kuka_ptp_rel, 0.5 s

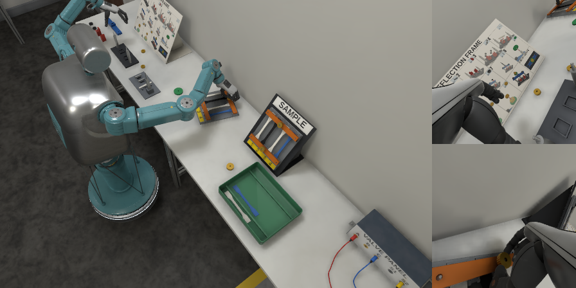R joints 93 21 -78 59 41 -100 99, 684 -266 31, 1 0 -100, 40 -92 0, 12, tips 17 27 107, 17 65 108, 6 43 67. L joints -7 78 52 103 94 -88 -13, 428 504 171, 0 0 -100, -94 33 0, 96, tips 15 12 123, 21 -106 124, 4 -106 125. Torso joints 211. Base. Camera -34 -1134 1281, 32 45 -83, 81 -59 0

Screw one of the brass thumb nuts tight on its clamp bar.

R: PTP_REL {A1 -2.05, A2 17.94, A3 0.24, A4 19.42, A5 9.56, A6 28.62, A7 -42.75}
R: GRIP(19.7)
R: SET_thumb({thumb_x -0.3, thumb_y -5.7, thumb_z 0.4})
R: SET_index({index_x -1.2, index_y 5.8, index_z -0.7})
R: SET_middle({middle_x 0.0, middle_y 0.0, middle_z 5.1})
L: PTP_REL {A1 -0.01, A2 0.03, A3 -0.07, A4 -0.18, A5 0.04, A6 0.07, A7 -0.14}
